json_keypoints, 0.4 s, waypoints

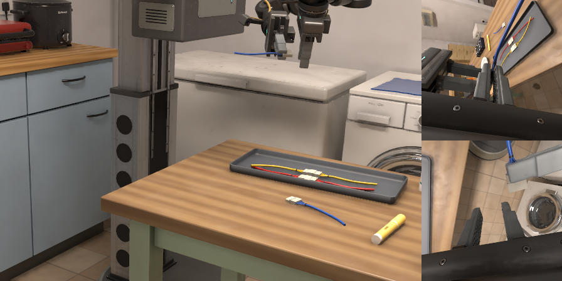R 474 -166 226, -20 28 -94, -47 81 34, 31. L 410 -153 232, 53 -76 -37, -21 31 -93, 6. Camera 1032 -1566 442, -48 83 -28, 86 51 4
{"right": {"points": [497.4, -199.5, 338.5, 485.9, -186.5, 217.1, 462.0, -145.2, 234.4]}, "left": {"points": [346.5, -61.3, 277.1, 407.4, -148.7, 220.2, 412.8, -156.7, 244.5]}}

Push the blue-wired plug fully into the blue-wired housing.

{"right": {"points": [536.0, -293.0, 297.1, 526.7, -293.1, 174.8, 512.3, -245.9, 186.3]}, "left": {"points": [346.0, -62.7, 277.7, 411.5, -148.6, 224.5, 408.2, -159.2, 241.3]}}
